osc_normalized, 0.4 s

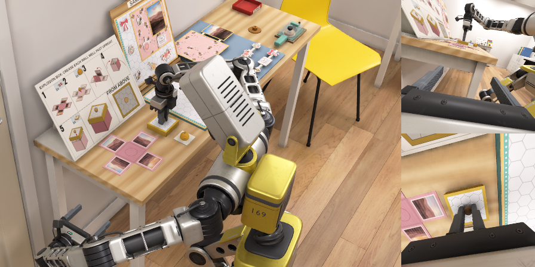R 434 -298 836, 0 0 -100, -14 -99 0, 17. L 451 179 765, -15 -99 1, -99 15 0, 110. Base. Camera -284 1237 2270, 26 -70 -66, -91 -40 7

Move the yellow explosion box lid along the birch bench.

[-0.002, 0.000, 0.001, 0.000, 0.000, 0.000, 0.39, -0.001, -0.006, -0.006, 0.000, 0.000, 0.000, -1.00, 0.000, 0.000, 0.000]
